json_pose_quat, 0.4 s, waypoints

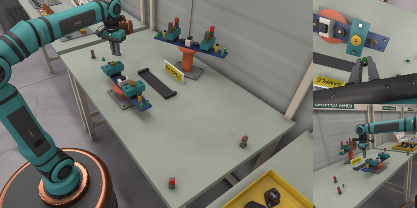R 494 229 180, 0 -1 -100, -63 78 -1, 14. Base. Camera 221 -806 787, 32 67 -67, 90 -44 0
{"arm": {"position": [0.494, 0.229, 0.180], "rotation": [0.001, 0.332, -0.943, 0.005], "gripper": 0.014}, "base": [0.000, 0.000, 0.000]}

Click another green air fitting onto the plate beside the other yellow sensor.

{"arm": {"position": [0.464, 0.280, 0.134], "rotation": [0.002, 0.332, -0.943, -0.001], "gripper": 0.000}}
